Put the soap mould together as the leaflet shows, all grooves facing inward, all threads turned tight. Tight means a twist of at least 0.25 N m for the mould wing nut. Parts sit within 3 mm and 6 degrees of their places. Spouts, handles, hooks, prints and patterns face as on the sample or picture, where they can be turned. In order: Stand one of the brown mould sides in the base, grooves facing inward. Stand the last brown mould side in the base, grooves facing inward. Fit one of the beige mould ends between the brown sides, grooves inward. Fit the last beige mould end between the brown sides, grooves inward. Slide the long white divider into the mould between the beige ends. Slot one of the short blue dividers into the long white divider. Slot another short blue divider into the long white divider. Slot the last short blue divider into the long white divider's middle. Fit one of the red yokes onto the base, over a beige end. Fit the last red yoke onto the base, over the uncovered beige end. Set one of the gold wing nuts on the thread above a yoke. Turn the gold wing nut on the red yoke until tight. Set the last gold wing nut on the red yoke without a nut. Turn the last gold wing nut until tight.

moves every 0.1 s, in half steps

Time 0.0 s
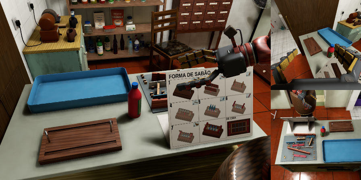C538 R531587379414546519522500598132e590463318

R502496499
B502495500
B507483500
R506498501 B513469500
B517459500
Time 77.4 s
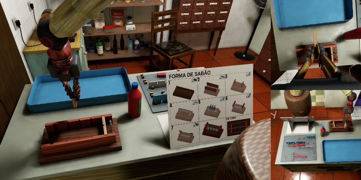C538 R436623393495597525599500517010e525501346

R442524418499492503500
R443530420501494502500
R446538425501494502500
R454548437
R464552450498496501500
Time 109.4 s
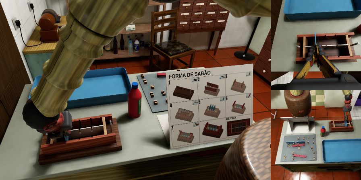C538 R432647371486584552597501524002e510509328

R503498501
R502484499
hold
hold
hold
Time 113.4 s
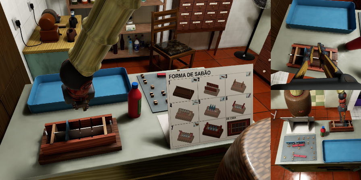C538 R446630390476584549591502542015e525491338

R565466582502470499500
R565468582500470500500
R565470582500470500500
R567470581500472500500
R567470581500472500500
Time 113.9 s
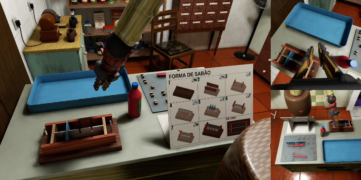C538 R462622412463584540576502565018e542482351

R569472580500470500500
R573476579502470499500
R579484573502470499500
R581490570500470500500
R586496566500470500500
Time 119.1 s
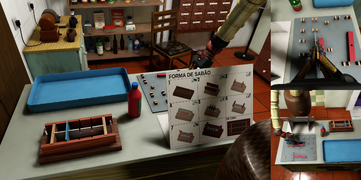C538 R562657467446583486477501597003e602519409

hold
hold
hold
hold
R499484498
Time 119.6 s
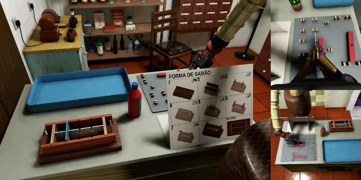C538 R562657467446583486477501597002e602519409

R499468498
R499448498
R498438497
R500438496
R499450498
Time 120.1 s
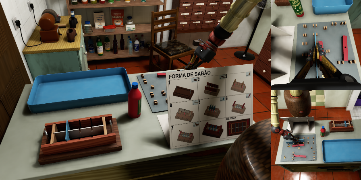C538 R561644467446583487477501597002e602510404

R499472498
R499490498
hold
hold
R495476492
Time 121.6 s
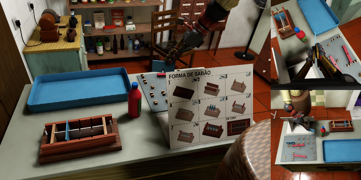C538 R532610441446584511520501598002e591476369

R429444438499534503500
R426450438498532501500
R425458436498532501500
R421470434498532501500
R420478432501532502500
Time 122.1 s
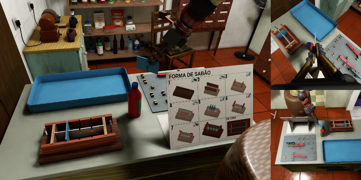C538 R511600424452584526549501587002e585466348

R420488432501532502500
R422500431499532503500
R423514433498532501500
R421522434498532501500
R422532435498532501500
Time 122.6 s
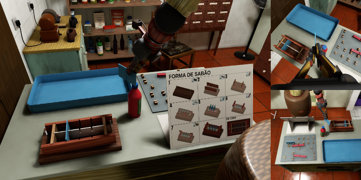C538 R490604406462584539573501568002e571462343

R425536436499532503500
R428538437499532503500
R428540437501532502500
R429546438500532500500e394546481
R429550438498530501500e395552478
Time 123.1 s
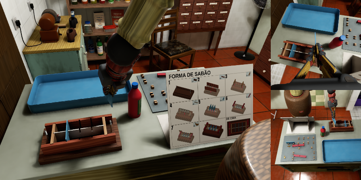C538 R470616389476584549590501543002e547471338

R431552442498530501500
R436558443498528501500
R446562451501522502500
R458564463501514502500
R476556477
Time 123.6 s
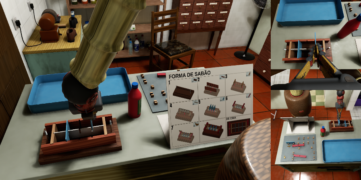C538 R455633377487584552597500524002e525487331

R492542491
R501520497
hold
hold
hold
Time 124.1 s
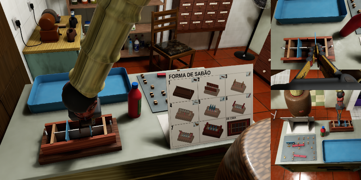C538 R455637376486584552597501524002e521491331

hold
hold
R506496501
R507496500500502500500
hold
hold
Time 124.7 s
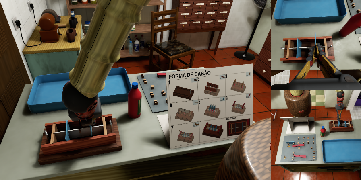C538 R455638376487584552597501523002e521491331

hold
R501504502
R502512503
R503514501
R502512499
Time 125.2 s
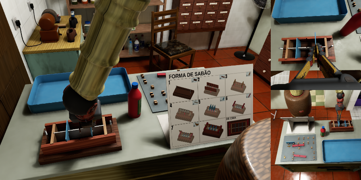C538 R455640377487584552597501523002e520493332

hold
hold
hold
hold
R503506501
R503516501
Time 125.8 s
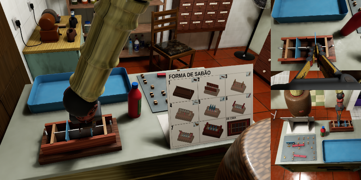C538 R455642377487584552597501523002e519494332

R503522498
R502516499
R502512499
R504510500
R504506500
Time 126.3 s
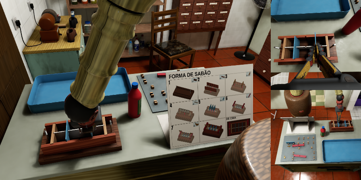C538 R455646377487584553597501523002e517498332

hold
hold
R504498500
R503494498
R504492500
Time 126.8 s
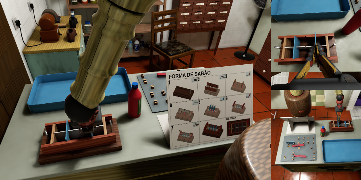C538 R455646377487584552597501523002e517498332

hold
hold
hold
R503502498
R503508498
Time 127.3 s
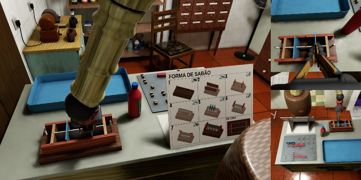C538 R455646377487584552597501523002e517497332

hold
hold
R503496501
hold
R502498499
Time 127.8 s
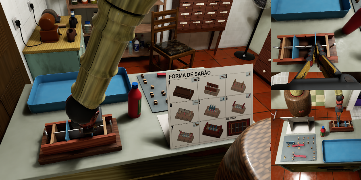C538 R455647377487584552597501523002e517498332

R502506499
R502516499
R504520500
R502516499
hold
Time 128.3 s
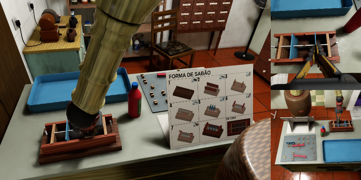C538 R455652377487584552597501523002e515502333

R503500498
hold
hold
R503498501500500500510
R503498501500500500509
hold
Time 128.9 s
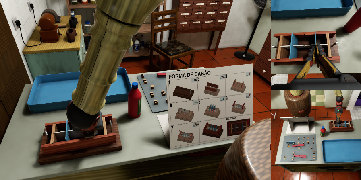C538 R455652377487584552597501523003e515502333

hold
hold
hold
hold
hold
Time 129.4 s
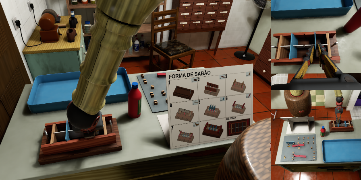C538 R455652377487584552597501523015e515502333

hold
hold
hold
hold
hold
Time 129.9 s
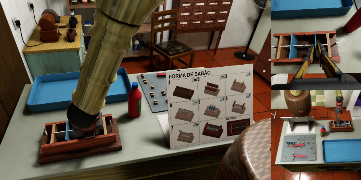C538 R455652377487584552597501523015e515502333

hold
hold
R503492498
R503478498
R504460500
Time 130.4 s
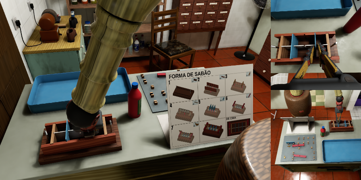C538 R455650376487584552597501523015e515501332

R509444506
R519432516500504500500
R536428534500510500500
R552428550500516500500
R564434561500522500500
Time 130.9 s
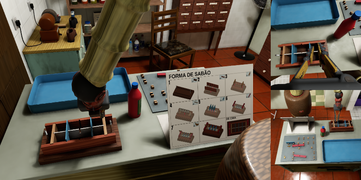C538 R463633385490584553599502516015e525488335

R569438565500528500500
R570446567502532499500
R573450568502532499500
R573452568501532497500
R574452569502532499500
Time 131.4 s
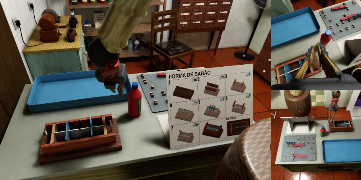C538 R481620403505585553599501488015e536478343

R574456569502532499500
R574456569502532499500
R574458569500532500500
R578464569500530500500
R583472569502530499500
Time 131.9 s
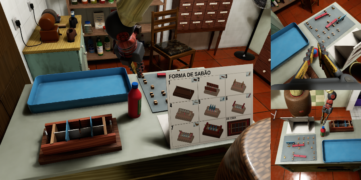C538 R500610422519585549592501461015e546473351

R585480568502532499500
R587490564502532499500
R587500561502530499500
R590510557502530499500
R592518556502530499500
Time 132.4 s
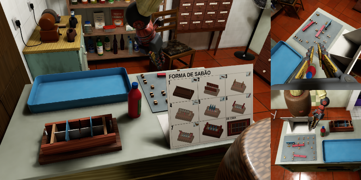C538 R522611439533585542578501437015e553474362

R591528552502530499500
R589536548500530500500
R589542544500532500500
R588544542502532499500
R589546541502530499500
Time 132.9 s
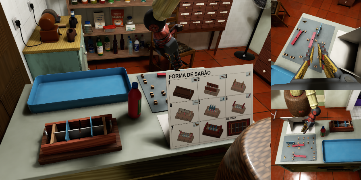C538 R545622452544585531557501418015e557481377

R588546542502530499500
R588546542502530499500
R585546541502530499500
R585548541500528500500
R584550540500526500500
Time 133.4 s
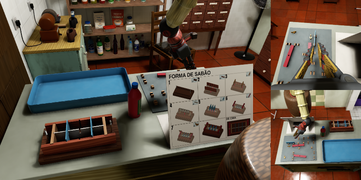C538 R567635464551584517532500405015e563493393

R577550537502520499500
R567548531503512501500
R549542521503506501500
R529532513
R509516504
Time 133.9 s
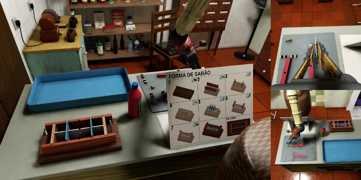C538 R580647471552584513524501403015e569504403

R502502499
hold
hold
hold
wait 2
R499498498
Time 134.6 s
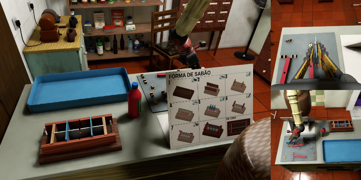C538 R580647471552584514524501403015e569504404

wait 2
R502496499
hold
R503504498
R504518495
R504530495
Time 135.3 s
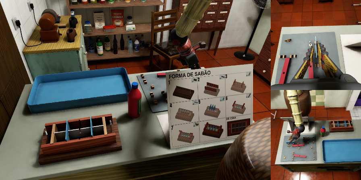C538 R580649471552584514524501403015e569506404

R502536496
R501536497
R502528499
R500516500503500501500
hold
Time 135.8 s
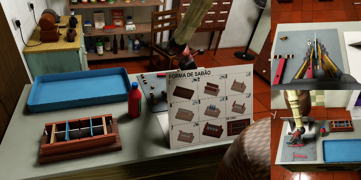C538 R580657471552584514524501403015e568512407

hold
hold
R502498499500500500485
R502498499
hold
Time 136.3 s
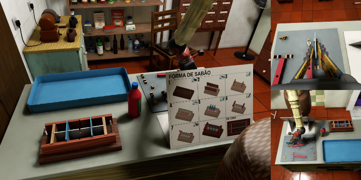C538 R580658471552584514524502403015e568512407

hold
hold
hold
hold
hold
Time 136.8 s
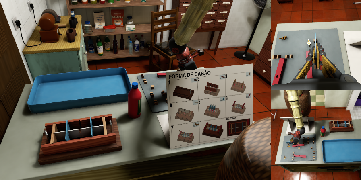C538 R580658471552584514524502403003e568512407

hold
hold
hold
hold
hold
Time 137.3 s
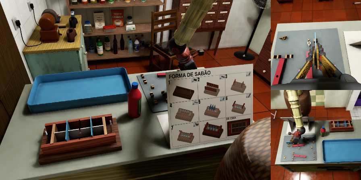C538 R580658471552584514524502403002e568512407

hold
R502484499
R501468497
R501448497
R502438496
R502440499
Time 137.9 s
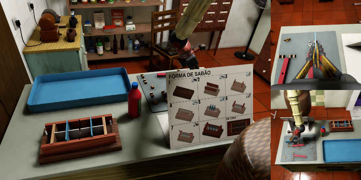C538 R580649470552584515524502403002e569505404

R502452499
R502472499
hold
hold
hold
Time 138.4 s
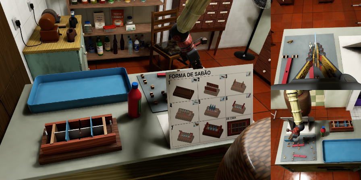C538 R580643471552584514524502403002e570501402

R482492494
R461488491500498500500
R433482487500494500500
R412478484500488500500
R400474483500482500500
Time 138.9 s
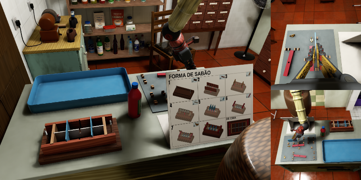C538 R568640468552584517528502404002e563500398

R398474481498476501500
R400476483498474501500
R401476484499472503500
R401474484501470502500
R401474484500470500500
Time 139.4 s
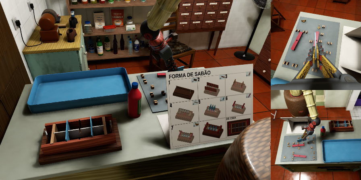C538 R540634463546584528551502414002e551497388

R400474483498472501500
R400476483498472501500
R401476481499470503500
R404478478501470502500
R404476470500470500500
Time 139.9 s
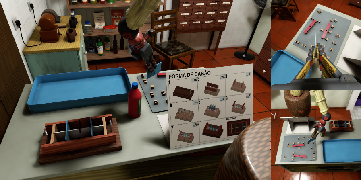C538 R513628458537584539572501430002e542495379

R404478463500472500500
R408482454498472501500
R412486446498470501500
R419488438499470503500
R423490430501470502500
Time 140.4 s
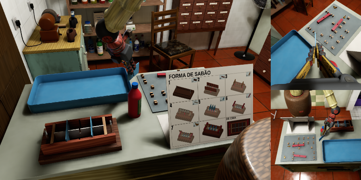C538 R489625445525584548588501452002e534493368

R429492424500470500500
R435498418498472501500
R442502414498472501500
R447500411498470501500
R450500409498470501500
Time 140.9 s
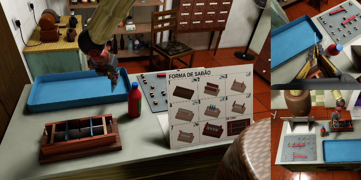C538 R471625423512584553597501477002e529490355

R452502408498472501500
R450502409500472500500
R447504408500470500500
R447504408500470500500
R450506409498470501500
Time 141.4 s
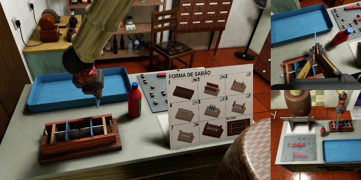C538 R457626398498584554600501503002e526489341

R452510408498472501500
R452516412498476501500
R456528419498482501500
R463536433500488500500
R477536455500492500500
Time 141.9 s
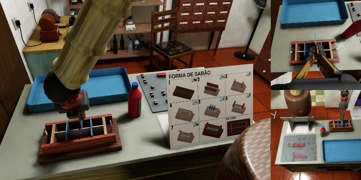C538 R445633376488584553598500522002e520493330

R491532478
R500518493
hold
hold
hold
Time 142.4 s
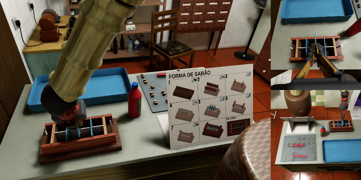C538 R444638373487584552597501524002e518497329

hold
R502496499
hold
R504494500
hold
hold
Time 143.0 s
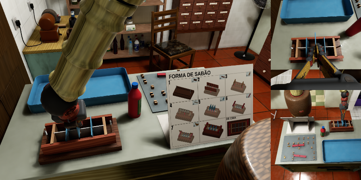C538 R444637373487584552597501524002e518496329

hold
R500504500
R499512503
R501514502501500502500
R503512501
hold
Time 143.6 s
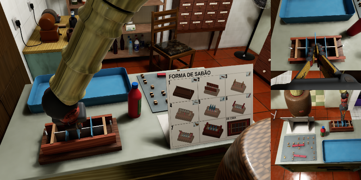C538 R443641374486584552597501524002e516499329

R503500498
R503496498
hold
hold
R503506501
R503516501
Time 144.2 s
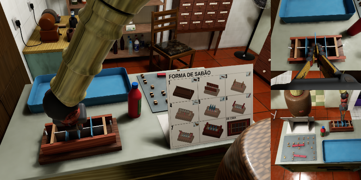C538 R443642374486584552597501524002e516500330

R503520498
R502516499
R502512499
R504510500
hold
